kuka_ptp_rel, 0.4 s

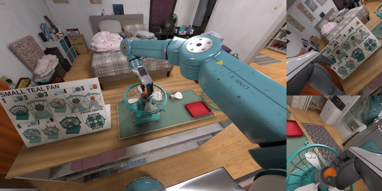R joints 108 3 -112 47 126 -115 -156, 510 -122 199, -1 0 -100, -95 -31 1, 20, tips 15 29 124, 24 64 125, 6 64 126. L joints -5 64 69 138 89 -111 24, 300 427 317, 0 0 -100, -100 0 0, 96, tips 15 12 123, 21 -106 124, 4 -106 125. Torso joints 272. Base. Head -14 46. Camera 160 -20 548, 68 -17 -72, -25 -97 0

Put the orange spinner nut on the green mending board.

R: PTP_REL {A1 1.68, A2 -0.22, A3 -1.48, A4 0.15, A5 2.01, A6 -0.24, A7 -0.21}
R: GRIP(5.3)
L: PTP_REL {A1 0.07, A2 0.08, A3 0.13, A4 -0.05, A5 0.14, A6 -0.09, A7 0.03}
